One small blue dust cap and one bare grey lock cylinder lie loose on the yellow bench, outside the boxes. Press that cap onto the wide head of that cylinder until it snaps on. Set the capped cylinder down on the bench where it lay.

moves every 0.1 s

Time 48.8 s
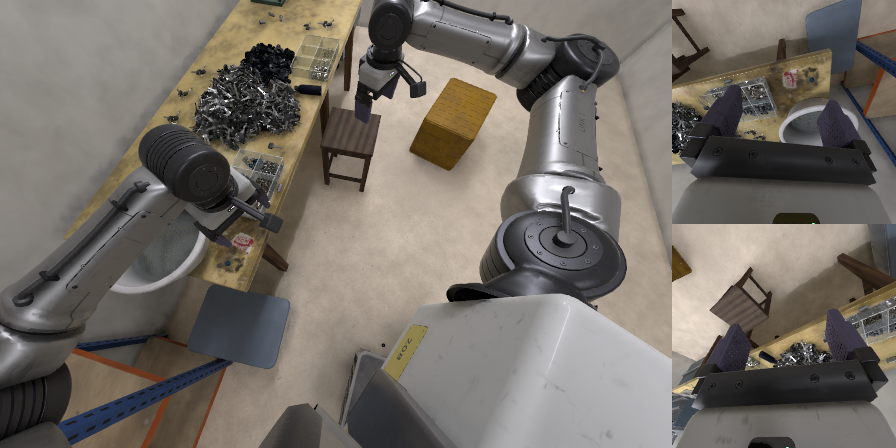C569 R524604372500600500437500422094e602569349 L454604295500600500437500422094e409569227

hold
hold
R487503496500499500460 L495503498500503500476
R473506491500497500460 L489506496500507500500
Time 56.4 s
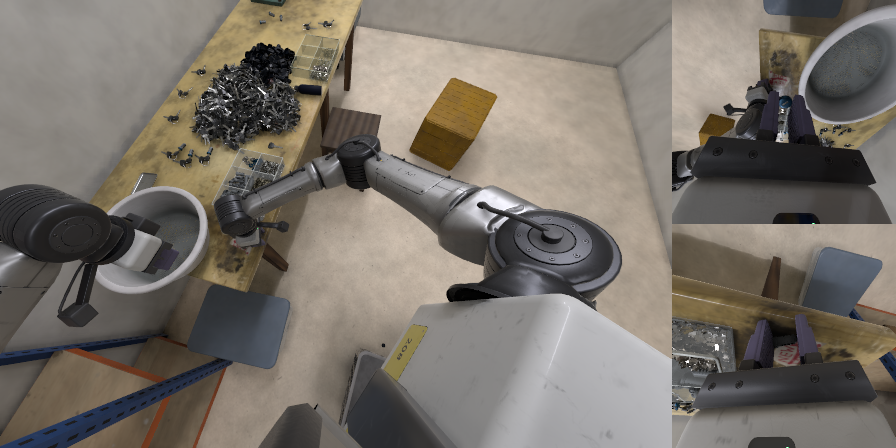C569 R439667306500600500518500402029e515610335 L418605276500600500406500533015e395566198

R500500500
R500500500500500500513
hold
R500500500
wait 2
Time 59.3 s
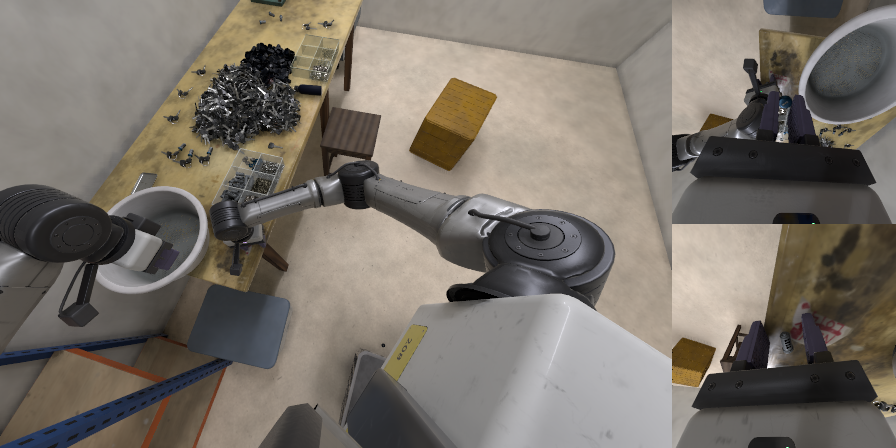C569 R437668302500600500402500482042e515621326 L418606276500600500406500533015e395566198

hold
hold
R500501500500500500467
hold
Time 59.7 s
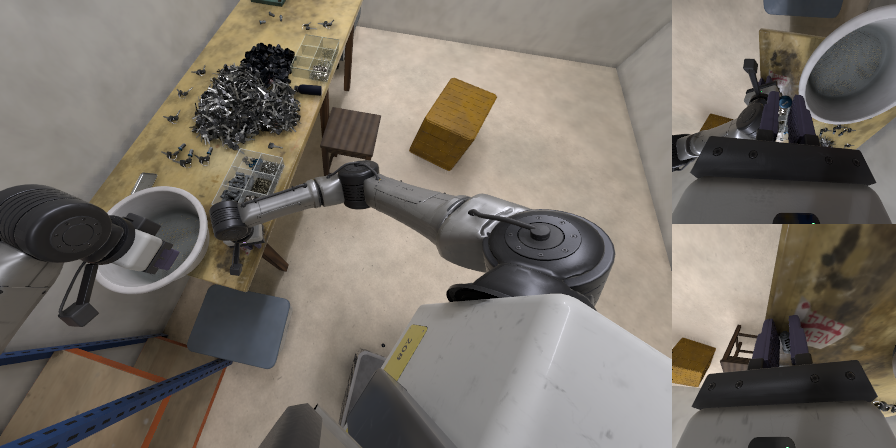C569 R437668302500600500402500482012e515621326 L419606276500600500406500533015e395566198

hold
hold
hold
R500495499
R500486499
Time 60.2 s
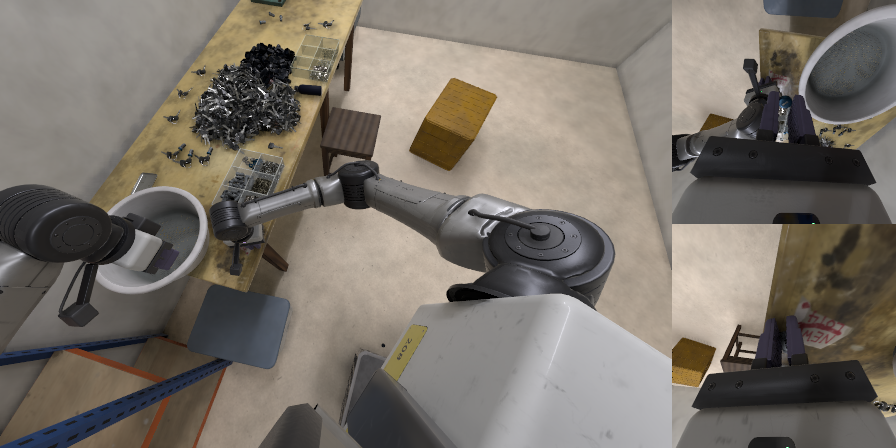C569 R437667302500600500402500482011e515621326 L418606276500600500406500533015e395566198

R499479500504498501500 L500500501499500498500
R498479500509495503500 L500499502498501495500
R497482498513493505500 L500501505496501492500
R495484494515492506500 L500505508496500491500
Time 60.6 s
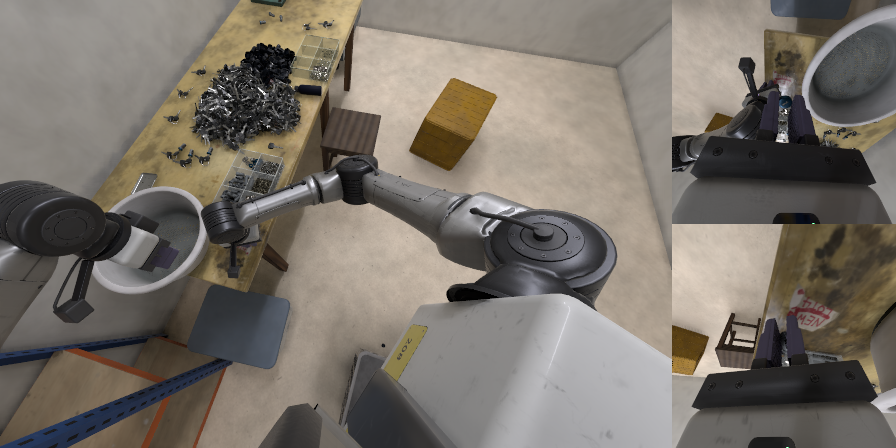C569 R436659301496599511403498476011e513618328 L418606277506600497406507534015e396567200

R494485491516491506500 L500510512496500491500
R493486488517491506500 L499513514496501491500
R492488486516491507500e485490496 L499516516496501491500
R491489483516491507500 L500519517496501491500
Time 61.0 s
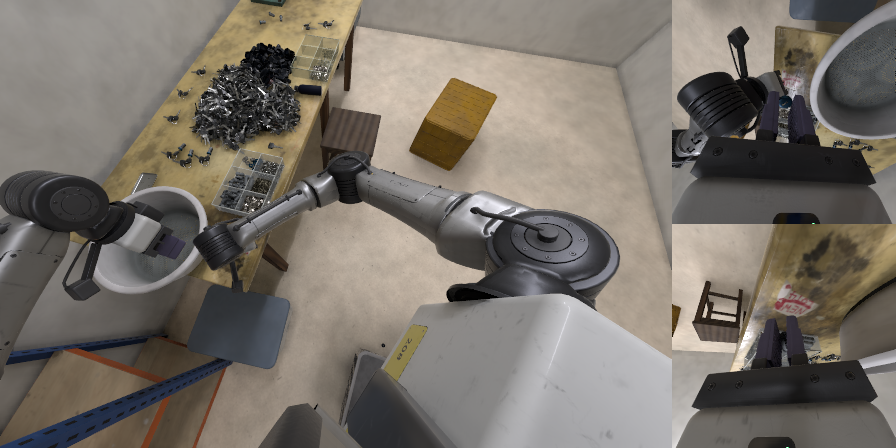C569 R433653297484593533407497463011e508614327 L418611283520598491408522534015e398571206

R491490483516491506500 L500522517496501491500
R491492483516491506500 L501524516496501491500
R492493484516491506500 L502526514496500491500
R493494485516491506500 L503527511495500491500
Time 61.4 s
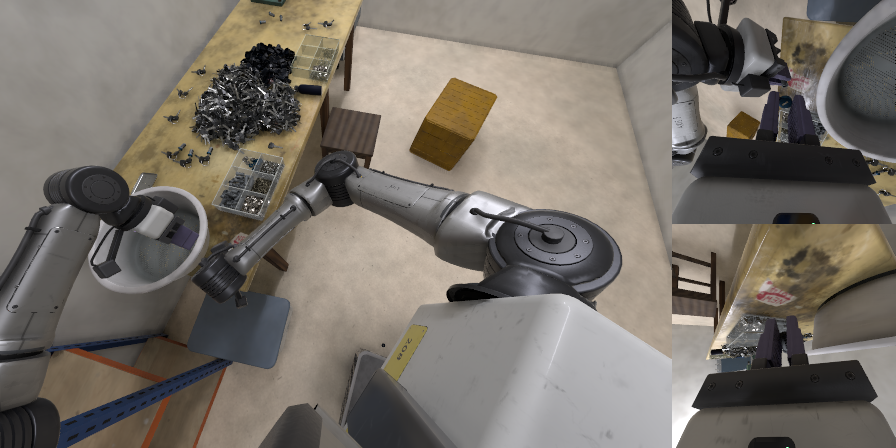C569 R430649290470581551413499451011e502611323 L419621290533593484413537533015e403578215

R493495487516491506500 L505528507496501491500
R493496489516491506500 L507528503496501491500
R495496492513492506500e490492495 L508526499496500492500
R497497496509495504500 L508521496497500495500
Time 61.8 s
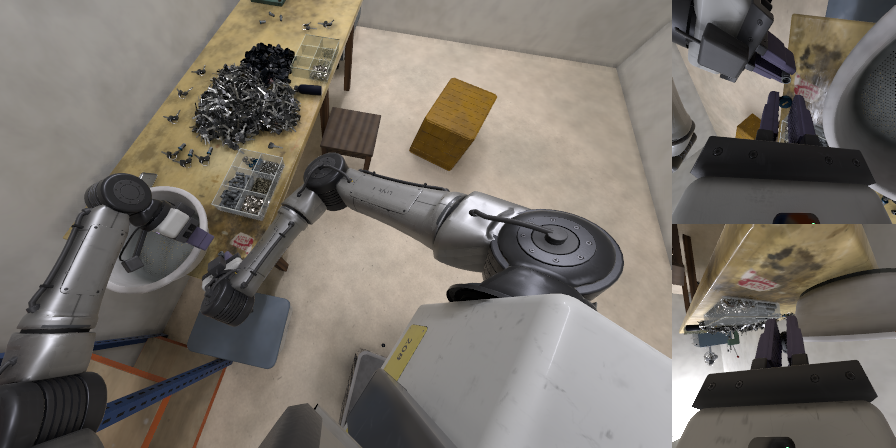C569 R427647285456565563420504440011e497609320 L421632291545587478419550530015e407586220

R499499499505497502500 L507515496
R499500499 L503507497500500499500
hold
L500500500
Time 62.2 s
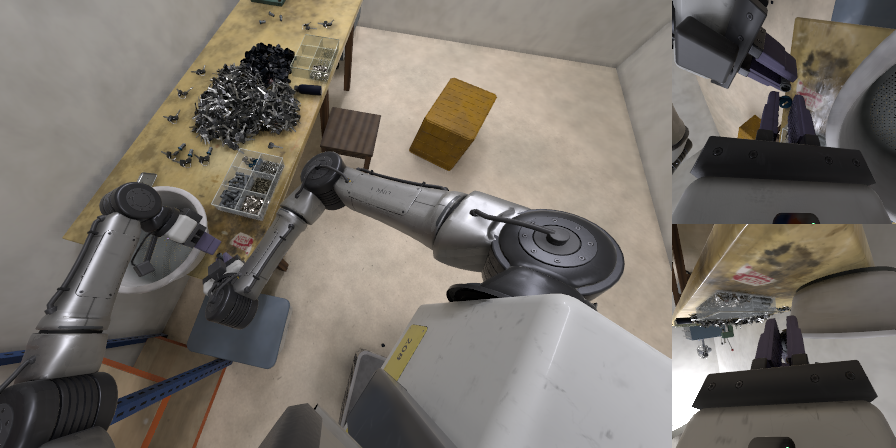C569 R426647284454561564422505438011e496608320 L423636290547585477420552530015e407589219

hold
hold
hold
hold
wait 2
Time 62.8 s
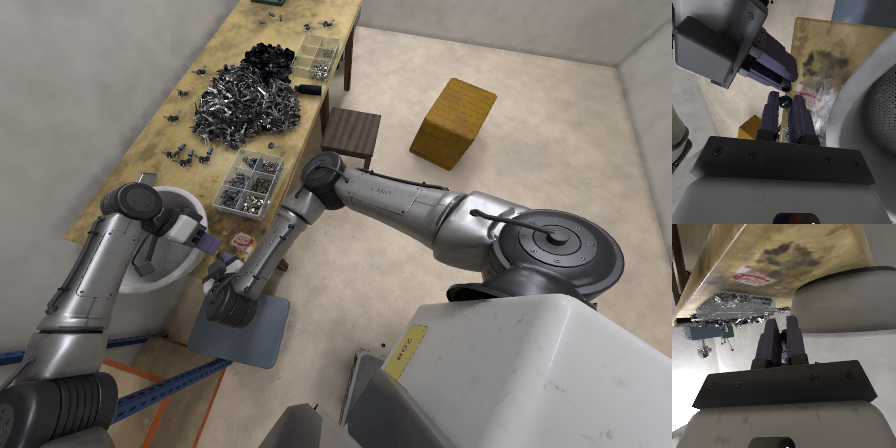C569 R426647284454561564421505438011e496608320 L423636290547585477420552530015e407589219

L501504497
L502507495500500499500
L502508494e498502495
L503507496
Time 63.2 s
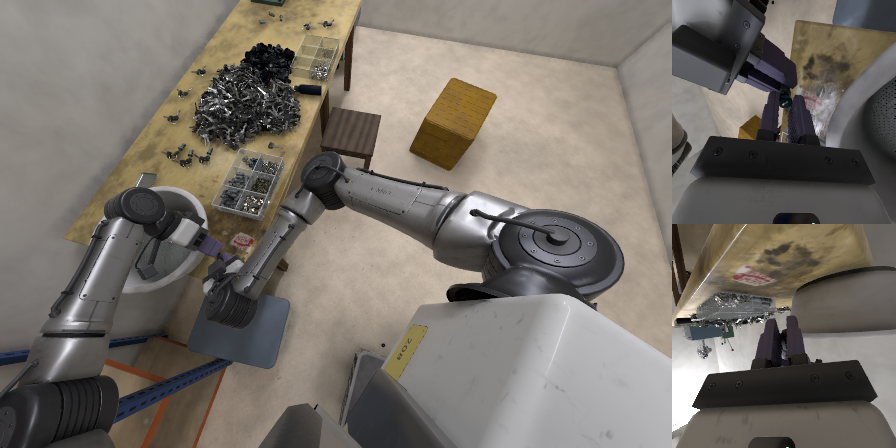C569 R426647284454561564421505438011e496608320 L424639288548585477420553530015e407590218

L502505497
L502504498
L501503499
L501502499
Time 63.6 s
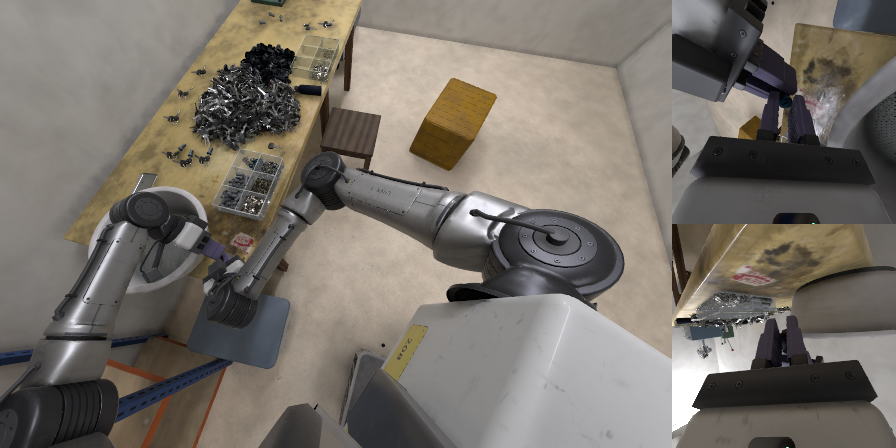C569 R426647284454561564421505438011e496608320 L425641287548585477420553530015e406591217

hold
hold
L501501501
L502502502
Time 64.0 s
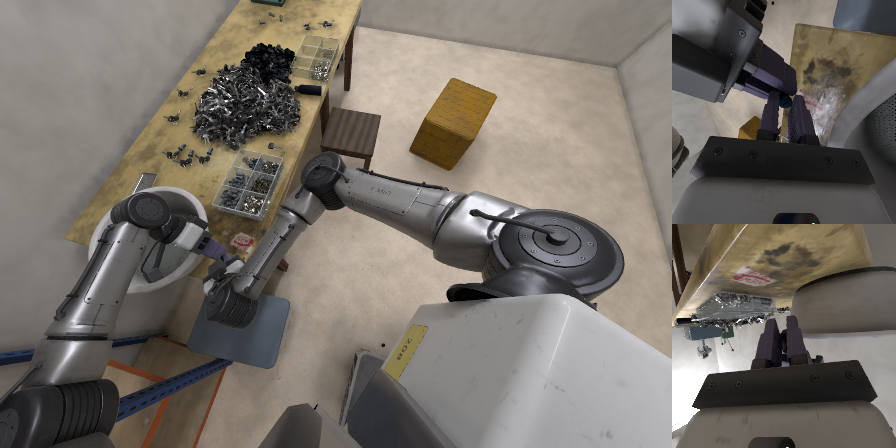C569 R426647284454561564421505438011e496608320 L425641287548585477420553530015e407591217

L503502503499501500500
R500499500 L503502503497502501500
L502502502494504502500
L501501501492505503500
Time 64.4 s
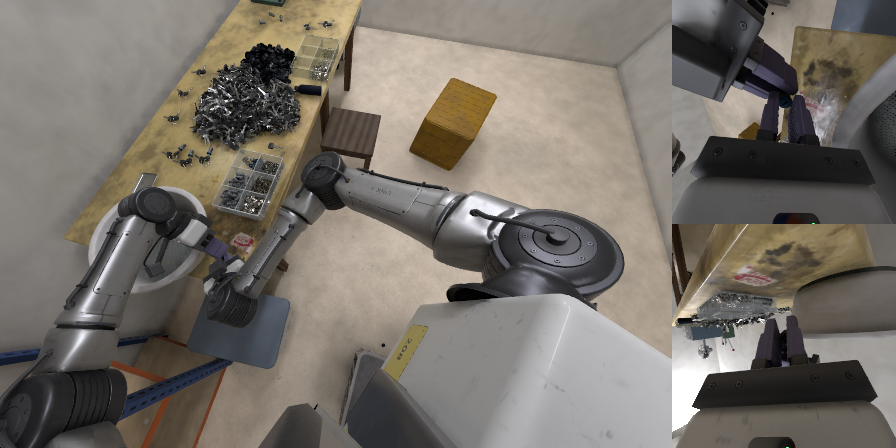C569 R427647285454561564421505439011e496608320 L425641288546584471421553530015e408591221

L501502499491506504500
L501503498491506504500
L501503497494504502500
L501503498
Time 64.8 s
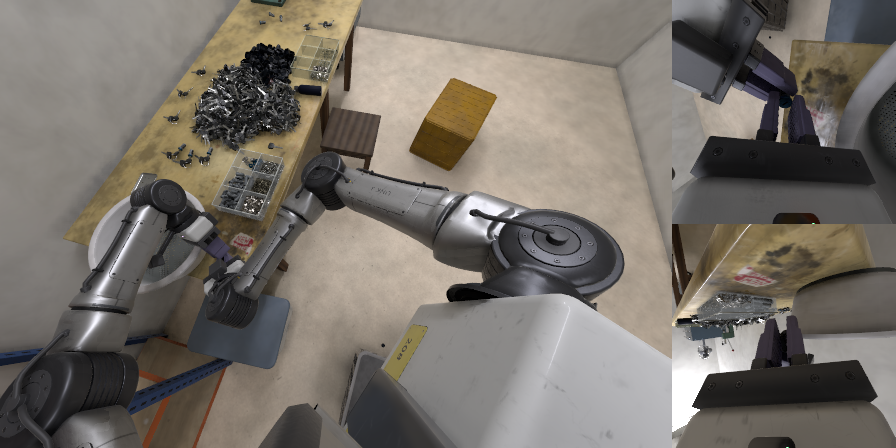C569 R427647284454561564421506438011e496608320 L426642288539582458421553530015e412590226

L500501498
L499500500
L499499501
L499498501
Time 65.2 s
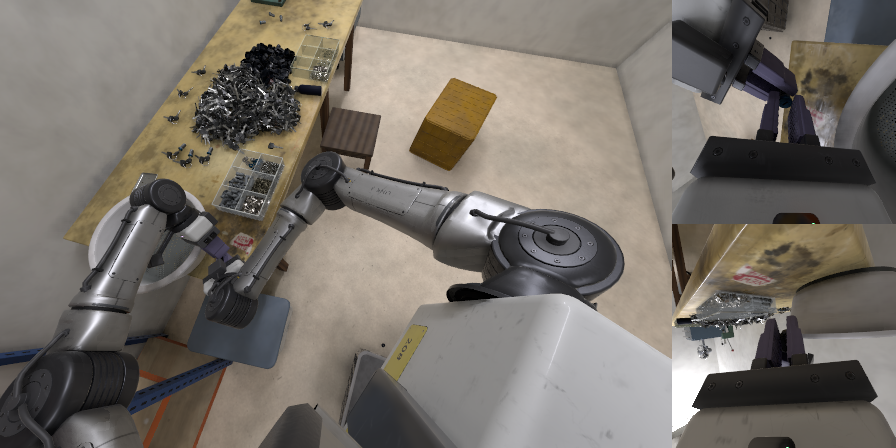C569 R426647285454561564421505438011e496608320 L425642288539582458421553530015e412590227

hold
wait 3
L499499500500500500515
hold
hold
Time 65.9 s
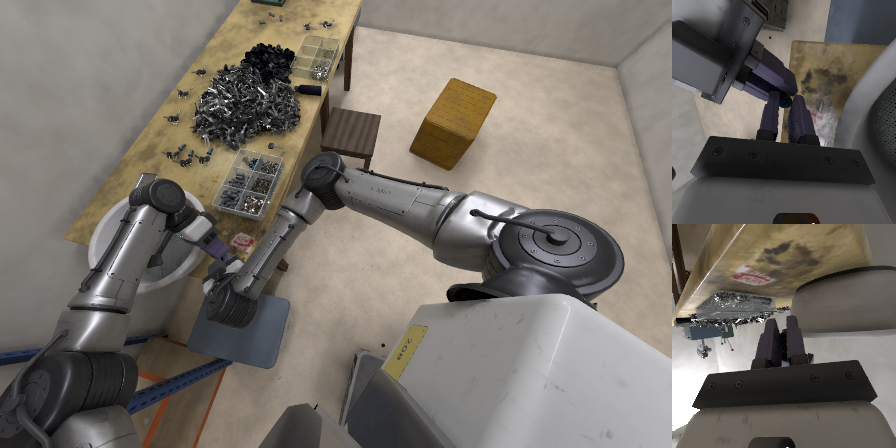C569 R426647284454561564422505438011e496608320 L425641288539582458421553530015e412590227

hold
hold
hold
L500500501
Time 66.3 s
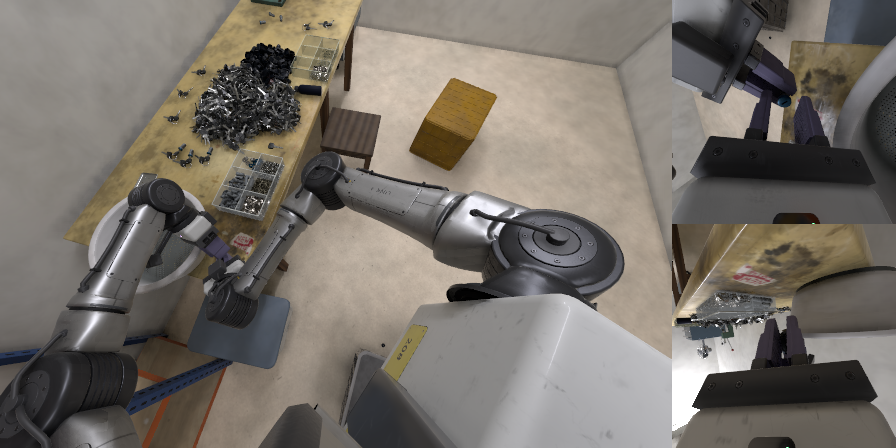C569 R426647284454561564421505438011e496608320 L425641288539582458421553530030e412590227

L499496503
L496490505500500501500
R500500501498502499500 L491480508502500502500e498479507
R501501502495503498500 L488471510504499504500e495470504
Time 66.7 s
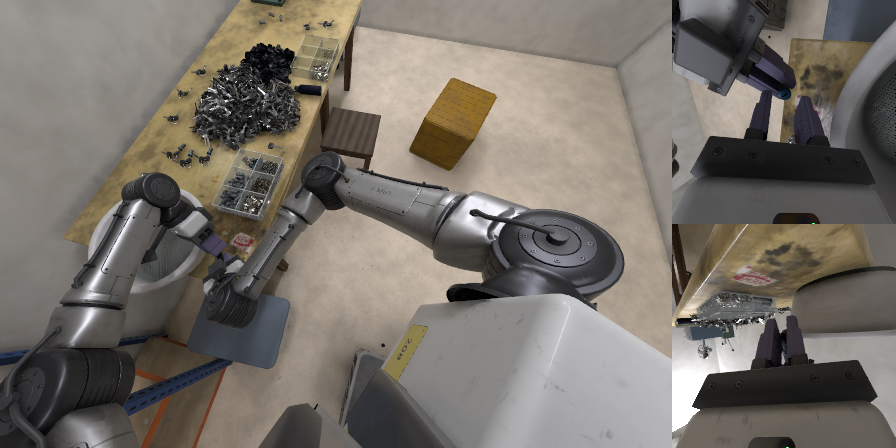C569 R427647285455562564421505439011e496608320 L423637290538583459420552530030e412586228

R503502505490506496500 L487465506507499507500e489470494
R505504508486508495500 L490465499508498509500e484474482
R507505511484509494500 L493467492509498509500e481475474
R508505513484509494500 L496469487509498509500e481477471
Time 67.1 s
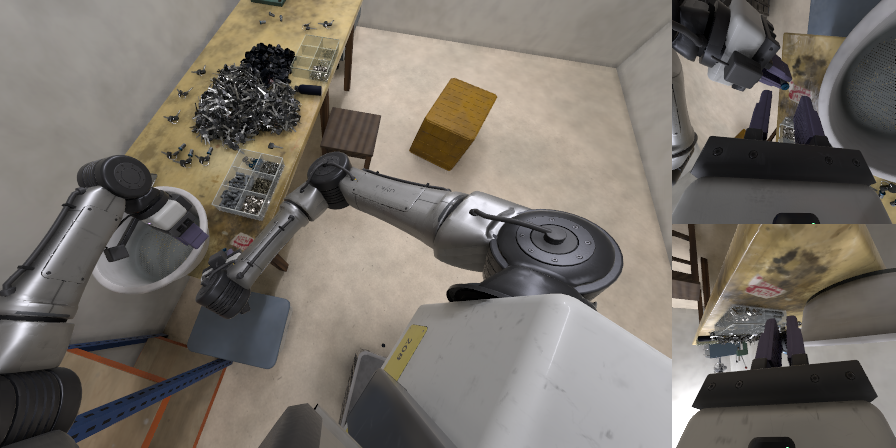C569 R428648288466576556415500447011e500610322 L419622290529591470414538533030e406573223

R509506516484509493500 L497472485509498509500e483481472
R509507517484509493500 L499475484508498508500
R509508517484509494500 L500479484507499507500
R509510517483509494500 L500484485506499506500
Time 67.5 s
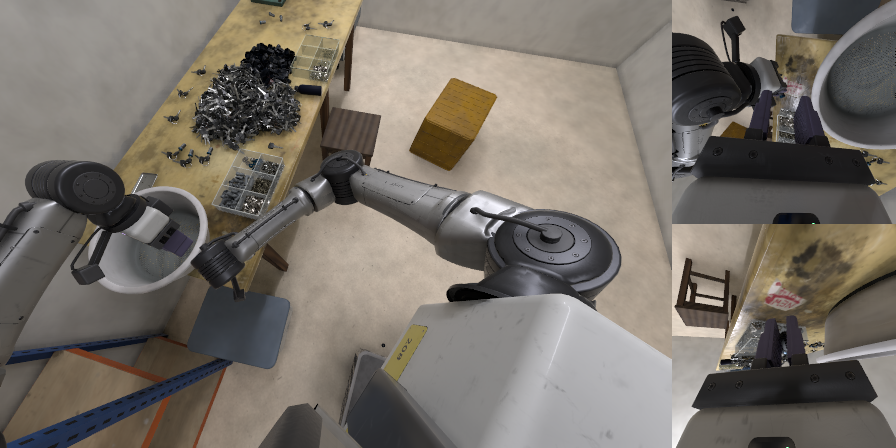C569 R432651294478588542409498458011e506613326 L418612284519596481409524535030e399566211

R509511516484509494500 L500487488505499505500
R508512515484509494500 L501490491505499505500
R507514512484509494500 L501493493504499504500
R506515509484509494500 L500495495502499503500
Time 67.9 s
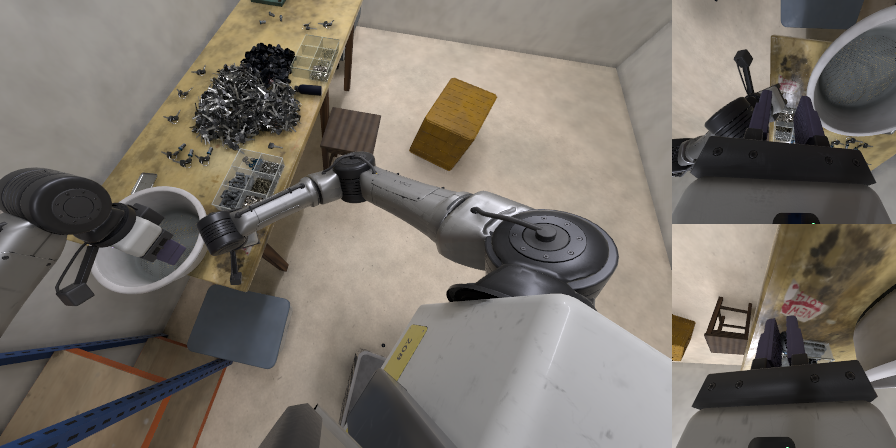C569 R436656301492598518404497473011e513617328 L419607279510599490407513535030e397563204

R504515505485508494500 L499497497501499501500
R503516502487507495500e504506498 L500499499501500501500
R501516500493504497500
R501515500498502499500
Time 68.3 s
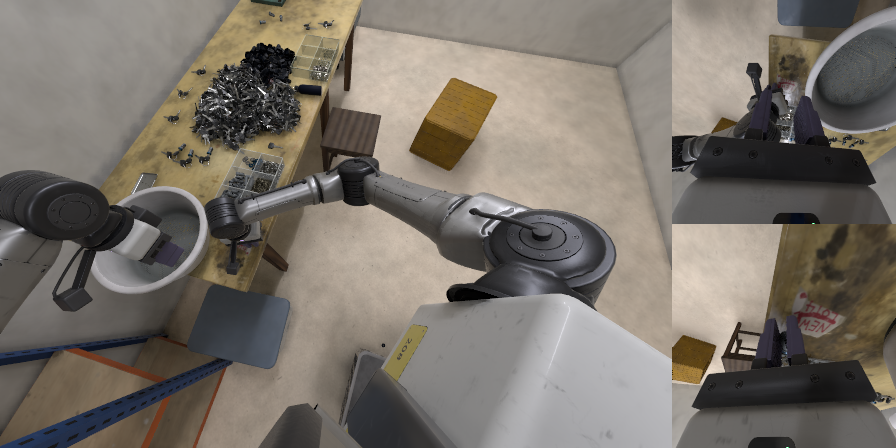C569 R437663302500600501402500482011e515620327 L419606278509599491407511535030e397563203

R500512500
R500508500500500500500
hold
R500502500
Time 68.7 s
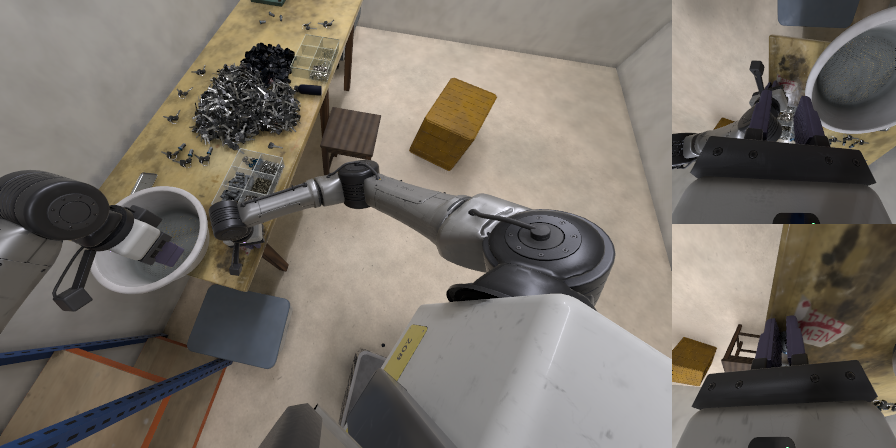C569 R437667302500600500401500483011e515621326 L419606278509599491407511535030e397563203

hold
hold
hold
R499499500500500500531
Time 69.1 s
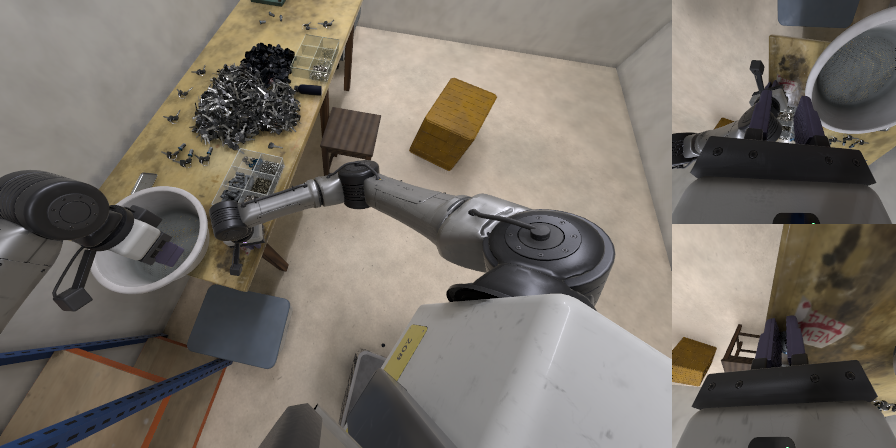C569 R437667302500600500401500483011e515621326 L419606278509599491407511535030e397563203

hold
R500500500
hold
hold
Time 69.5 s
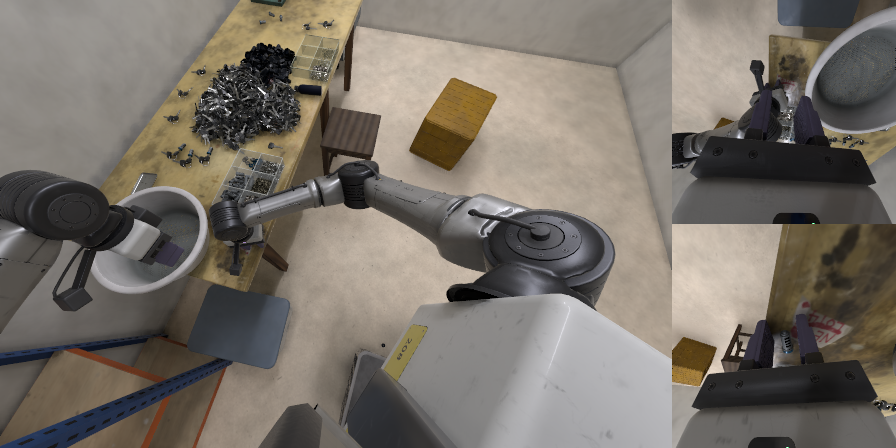C569 R437667302500600500401500483035e515621326 L419606278509599491407511535030e397563203

hold
hold
hold
R499500504
R498499510
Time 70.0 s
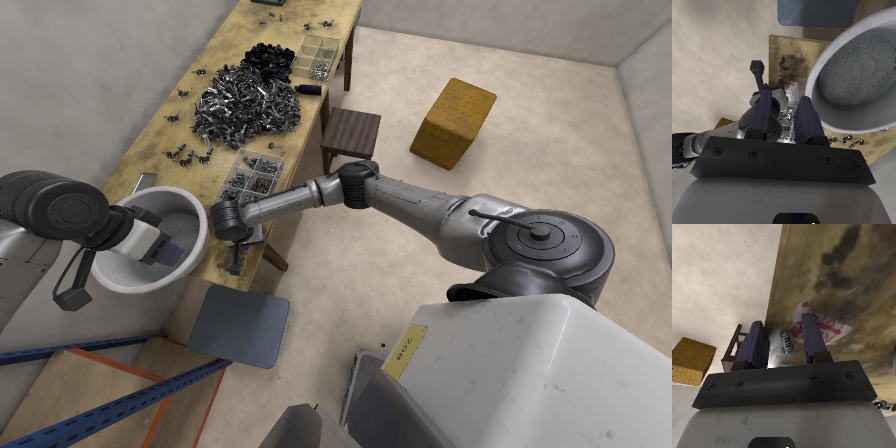C569 R437667302500600500401500483042e515621326 L419606278509599491407511535030e397563203

R498498512500488500500
R499499507500467500500
R500500502500452500500
R500500499500448500500e497485509
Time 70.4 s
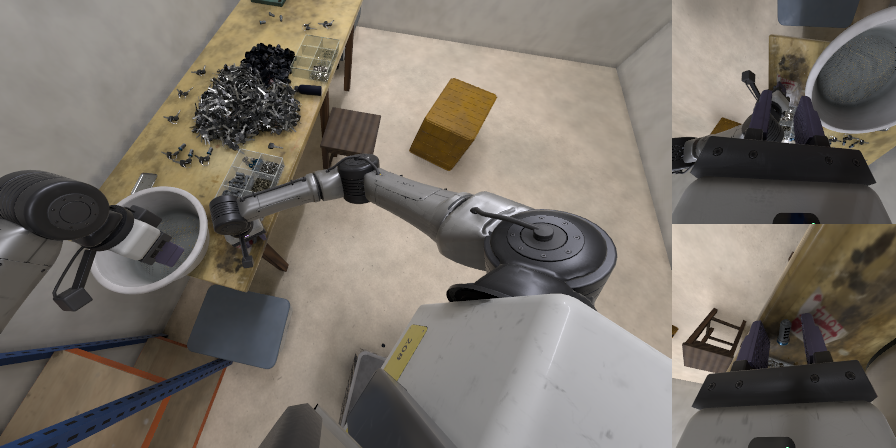C569 R437667305500600500416500445042e515618329 L419606278509599491407511535030e397563203

R500500500500447500500
R499500501500446500500
R500500500500446500500
R500499500500447500500
